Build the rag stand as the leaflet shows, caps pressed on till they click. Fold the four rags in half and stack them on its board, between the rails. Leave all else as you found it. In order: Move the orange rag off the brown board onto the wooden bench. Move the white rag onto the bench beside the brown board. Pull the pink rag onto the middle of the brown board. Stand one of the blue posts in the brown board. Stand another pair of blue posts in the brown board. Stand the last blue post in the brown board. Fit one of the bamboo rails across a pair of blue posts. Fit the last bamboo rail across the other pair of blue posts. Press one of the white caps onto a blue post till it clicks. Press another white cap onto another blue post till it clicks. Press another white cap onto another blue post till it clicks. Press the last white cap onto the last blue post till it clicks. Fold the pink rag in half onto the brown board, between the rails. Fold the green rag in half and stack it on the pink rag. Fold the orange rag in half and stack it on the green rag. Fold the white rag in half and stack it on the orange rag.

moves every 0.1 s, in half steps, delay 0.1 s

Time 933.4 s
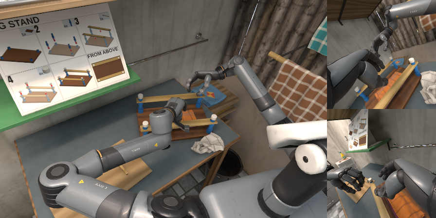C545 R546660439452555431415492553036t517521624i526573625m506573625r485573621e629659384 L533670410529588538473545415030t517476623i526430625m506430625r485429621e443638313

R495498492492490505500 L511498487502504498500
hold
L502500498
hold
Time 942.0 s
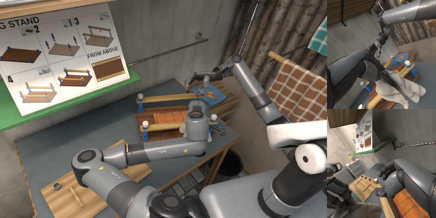C545 R545660438454549426413492549036t517521624i526573625m506573625r485573621e627658384 L547662403510592539489540409000t516461625i524448625m506447625r487452621e455648332

L486472501
L496490500
hold
hold
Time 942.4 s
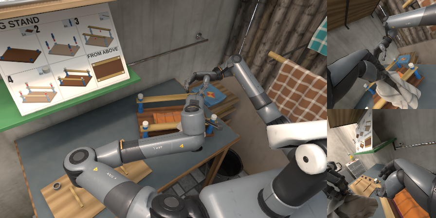C545 R545660438454549426413492549036t517521624i526573625m506573625r485573621e627658384 L544656403511591540488541410000t516461625i524448625m506447625r487452621e452644330

hold
hold
L500500500500502500500
hold
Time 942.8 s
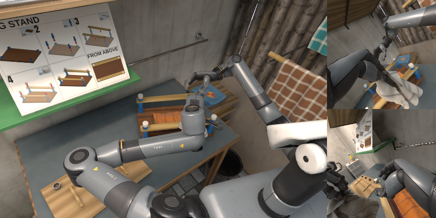C545 R545660438454549426413492549036t517521624i526573625m506573625r485573621e627658384 L544656403511591540488541410000t516461625i524448625m506447625r487452621e452643330

L494490502
L484470501502502502500
L478454503502504502500
L476450502502504502500
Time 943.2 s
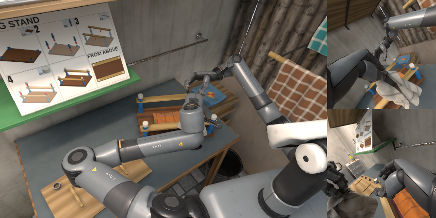C545 R545660438454549426413492549036t517521624i526573625m506573625r485573621e627658384 L543653403511591540486541410000t516461625i524448625m506447625r487452621e451642329

L476452502502504502500
L478452505500504502500
L476452504500504502500e489462485
L476450504502504502500
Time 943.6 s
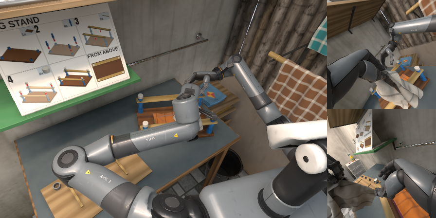C545 R545660438454549426413492549036t517521624i526573625m506573625r485573621e627658384 L537643404511591540483542411000t516461625i524448625m506447625r487452621e448636325

L478454503502504502500
L480458503502504502500
L484466503502504502500
L488476501
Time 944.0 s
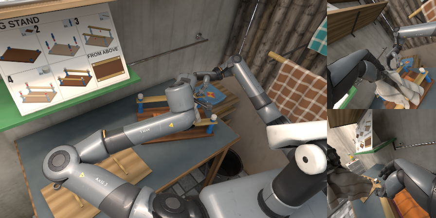C545 R545660438454549426413492548036t517521624i526573625m506573625r485573621e627658384 L532633405510591541479542412000t516461625i524448625m506447625r487452621e446629322

L492486501
L498494500
hold
hold
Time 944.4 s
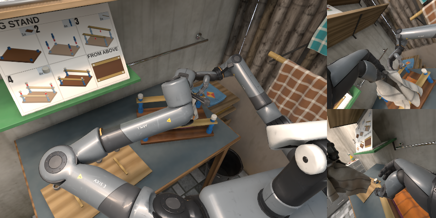C545 R545660438454549426413492549036t517521624i526573625m506573625r485573621e627658384 L531629405510591541478542412000t516461625i524448625m506447625r487452621e445627321

hold
hold
hold
hold
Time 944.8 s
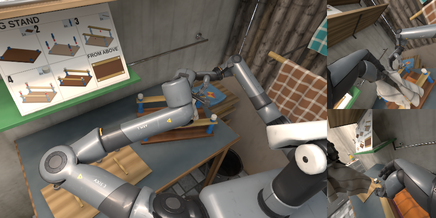C545 R545660438454549426413492549036t517521624i526573625m506573625r485573621e627658384 L531629405510591541478542412000t516461625i524448625m506447625r487452621e445627321

hold
hold
hold
hold
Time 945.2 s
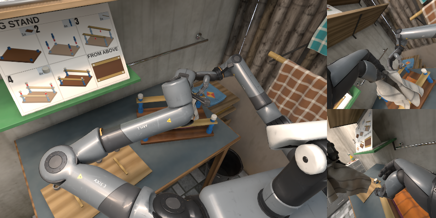C545 R545660438454549426413492549036t517521624i526573625m506573625r485573621e627658384 L531629405510591541478542412000t516461625i524448625m506447625r487452621e445627321

hold
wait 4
R502500496496500502500 L500494498500506500500
R506502492492500505500 L502490496500512502500
R509504487488500507500 L502484492500518502500
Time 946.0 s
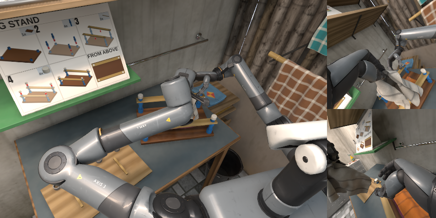C545 R546660437454548425413492549036t517521624i526573625m506573625r485573621e627659384 L531629405511591541475542413000t516461625i524448625m506447625r487452621e445627320

R511506485483500509500 L503480490500522502500
R513504483481502509500 L503480490498524502500
R513504483479502509500 L503480490498526502500
R513504483479500509500 L505478490500526504500
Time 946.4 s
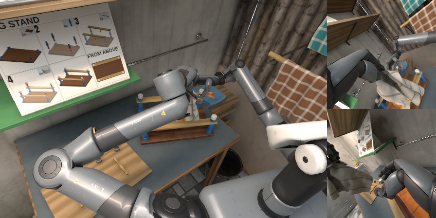C545 R548660434450535421414493550036t517521624i526573625m506573625r485573621e630663382 L532625403516591538460541418000t516461625i524448625m506447625r487452621e444625317

R513504483481500509500 L505480490500524504500
R513504483481500511500 L502480492500524502500e498490494
R511506483479502511500 L503478490500526502500e498492496
R509504481481502509500 L505480490500526502500e502492502
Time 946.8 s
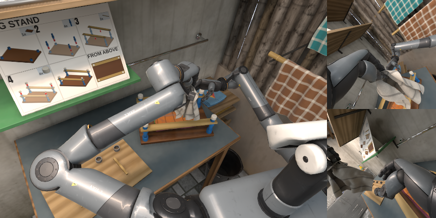C545 R551661430448519417415494552036t517521624i526573625m506573625r485573621e632668378 L533620401521592534444540427000t516460625i524448625m506447625r487452621e444623316

R509504481481500509500 L505480490498524502500
R509504481481500511500 L503480490500524502500
R509504481481502511500 L503480490500526502500
R509504479481504511500e520524473 L504482492500526502500
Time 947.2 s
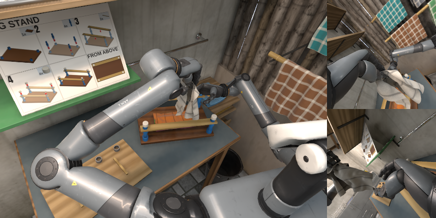C545 R553661426446503416416495554036t517521624i526573625m506573625r485573621e635674373 L534616398525592530431538439000t516460625i524449625m506447625r487452621e444622317

R507504476481502511500e518524473 L504482492500524502500
R505504476481502511500 L505482490500524500500
R503502476481502511500 L503482490500524500500
R504504474481504511500 L503482490500526500500
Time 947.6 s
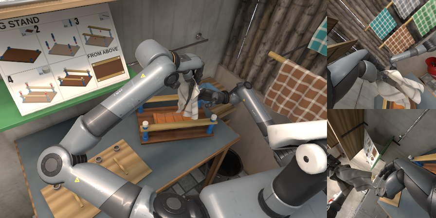C545 R554661421445487418417496556036t517521624i526573625m506573625r485573621e638680367 L535612396529592525420538453000t516460625i524449625m506447625r487452621e446624321

R504502474481504511500 L504484492500524502500
R504502474481504511500 L506484492502524502500
R502502474483504511500 L507482490502526500500
R500504474483504511500 L505482490500526500500
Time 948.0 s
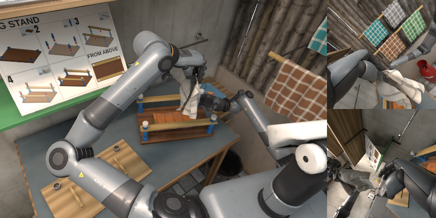C545 R555661415444471422419498559036t517521624i526573625m506573625r485573621e641686359 L536609394533592520413538469000t516460624i524449625m506447625r487452621e448625326

R500502474483502511500 L502484492500524500500
R501502476483502509500 L502486492502522500500
R501502480485504509500 L502486492502518500500
R501502484490502507500 L502490494500514500500
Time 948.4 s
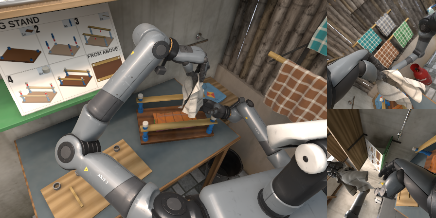C545 R555661410445458428421499561036t517521624i526573625m506573625r485573621e642691351 L537605392536592514409538486000t516460624i524449625m506447625r487452621e452626332

R501500488494500504500 L502494496500510500500
R500500494496500502500
hold
hold
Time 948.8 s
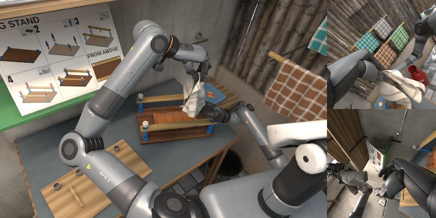C545 R555661408445453431421500562036t517521624i526573625m506573625r485573621e642693347 L537604392537592512408538491000t516460624i524449625m506447625r487452621e454626334

hold
hold
hold
hold
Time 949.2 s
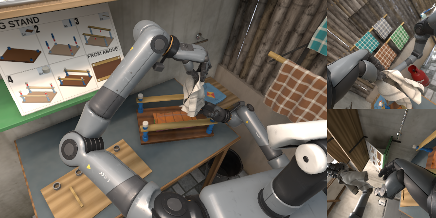C545 R555661408446453431421500562036t517521624i526573625m506573625r485573621e642693347 L537604392537592512408538491000t516460624i524449625m506447625r487452621e454626334

hold
hold
hold
hold
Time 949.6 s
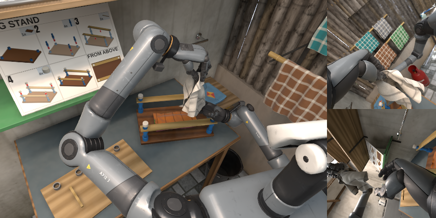C545 R555661408446453431421500562036t517521624i526573625m506573625r485573621e642693347 L537604392537592512408538491000t516460624i524449625m506447625r487452621e454626334

hold
hold
hold
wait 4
R496496496
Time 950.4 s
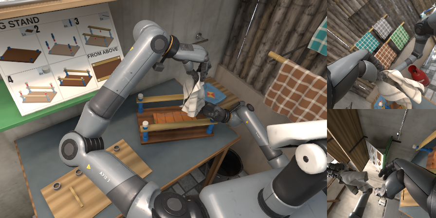C545 R555661408446453431421500562036t517521624i526573625m506573625r485573621e642693347 L537604392537592512408538491000t516460624i524449625m506447625r487452621e454626334

R491492491
R485488487
R483486483
R481486481
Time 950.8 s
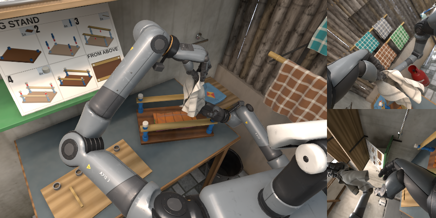C545 R552659406446453431421500562036t517521624i526573625m506573625r485573621e642693347 L537604392537592512408538491000t516460624i524449625m506447625r487452621e454626334

R481486481
R481484481
R483484479
R483484479
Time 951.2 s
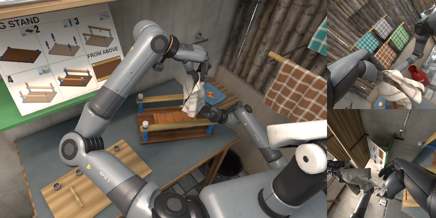C545 R548655401446453431421500562036t517521624i526573625m506573625r485573621e642694345 L537604392537592512408538491000t516460624i524449625m506447625r487452621e454626334

R483484479
R485486481e506498498
R489488485e508498499
R491490487
